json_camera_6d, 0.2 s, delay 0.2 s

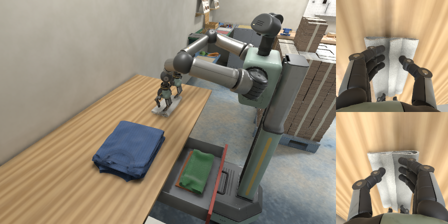R 44 -140 1516, -12 80 59, 90 34 -27, 30, tips 0 -24 145, 23 23 147, 0 23 147, -23 23 147. L -39 -38 1361, -12 80 58, -90 -34 28, 32, tips 0 25 145, 23 -24 147, 0 -24 146, -23 -24 147. Base. Camera 1635, 3 -83 -55
{"right": {"position": [0.044, -0.140, 1.516], "rotation": [0.421, -0.496, 0.760, 0.899, 0.343, -0.274], "gripper": 0.030, "thumb": [0.000, -0.024, 0.145], "index": [0.023, 0.023, 0.147], "middle": [0.000, 0.023, 0.147], "ring": [-0.023, 0.023, 0.147]}, "left": {"position": [-0.039, -0.038, 1.361], "rotation": [-0.425, 0.488, -0.762, -0.897, -0.342, 0.281], "gripper": 0.032, "thumb": [0.000, 0.025, 0.145], "index": [0.023, -0.024, 0.147], "middle": [0.000, -0.024, 0.146], "ring": [-0.023, -0.024, 0.147]}, "base": [0.000, 0.000, 0.000]}

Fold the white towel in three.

{"right": {"position": [0.046, -0.140, 1.514], "rotation": [0.420, -0.495, 0.761, 0.890, 0.389, -0.239], "gripper": 0.046, "thumb": [0.000, -0.034, 0.145], "index": [0.023, 0.033, 0.147], "middle": [0.000, 0.032, 0.147], "ring": [-0.023, 0.032, 0.147]}, "left": {"position": [-0.036, -0.038, 1.359], "rotation": [-0.426, 0.491, -0.760, -0.887, -0.390, 0.245], "gripper": 0.048, "thumb": [0.000, 0.035, 0.145], "index": [0.023, -0.033, 0.147], "middle": [0.000, -0.033, 0.147], "ring": [-0.023, -0.033, 0.147]}, "base": [0.000, 0.000, 0.000]}
